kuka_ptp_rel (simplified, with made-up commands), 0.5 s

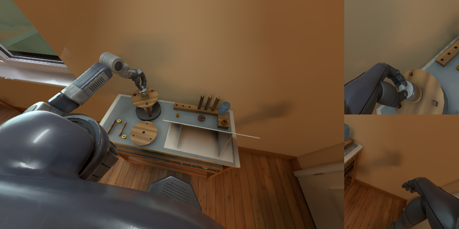R joints 86 57 -37 82 61 -95 -30, 393 -571 301, 0 0 -100, 100 0 0, 96, tips 15 -12 123, 21 106 124, 4 106 125, -13 107 122, -28 104 102. L joints 78 73 -80 91 68 -66 14, 515 404 251, -4 -5 -100, -100 -4 4, 6, tips 15 -37 124, 24 -58 125, 6 -58 124, -10 -43 56, -22 -41 51. Torso joints 654. Base. Head 23 55. Camera 100 28 724, 53 23 -82, 39 -92 0

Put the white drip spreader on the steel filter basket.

R: PTP_REL {A1 -0.06, A2 0.02, A3 -0.03, A4 -0.04, A5 -0.03, A6 0.04, A7 0.03}
L: PTP_REL {A1 1.14, A2 -1.00, A3 -0.93, A4 2.16, A5 -3.29, A6 1.81, A7 1.00}
L: GRIP(0.0)
